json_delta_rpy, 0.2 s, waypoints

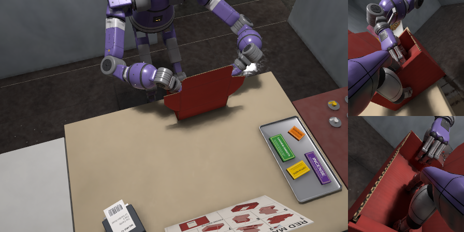R 556 15 817, 18 1 -98, 2 100 1, 75, tips 14 2 124, 18 92 125, 4 91 125, -13 92 122. L 538 184 840, 22 -23 -95, -7 97 -25, 9, tips 16 -39 122, 21 -62 124, 3 -63 125, -13 -65 121. Base. Camera 1242 -225 1889, -50 12 -86, 27 96 -2

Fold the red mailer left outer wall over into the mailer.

{"right": {"position": {"x": -1.6, "y": -1.5, "z": -11.6}, "rotation": {"roll": -0.5, "pitch": 0.3, "yaw": 0.3}, "grip": 0.76, "thumb": {"thumb_x": 0.9, "thumb_y": 1.4, "thumb_z": 0.3}, "index": {"index_x": 2.6, "index_y": -1.0, "index_z": 0.5}, "middle": {"middle_x": 0.0, "middle_y": -0.5, "middle_z": -0.2}, "ring": {"ring_x": 0.1, "ring_y": -0.7, "ring_z": -0.1}}, "left": {"position": {"x": 1.4, "y": -0.3, "z": 1.6}, "rotation": {"roll": -1.3, "pitch": 0.0, "yaw": 0.0}, "grip": 0.00, "thumb": {"thumb_x": 2.9, "thumb_y": -23.5, "thumb_z": -11.0}, "index": {"index_x": -0.3, "index_y": 13.1, "index_z": -4.7}, "middle": {"middle_x": 0.7, "middle_y": 8.3, "middle_z": -3.5}, "ring": {"ring_x": 0.1, "ring_y": 1.8, "ring_z": -0.5}}, "base": {"forward": 0.7, "left": 0.4, "turn_left": 0.0}}
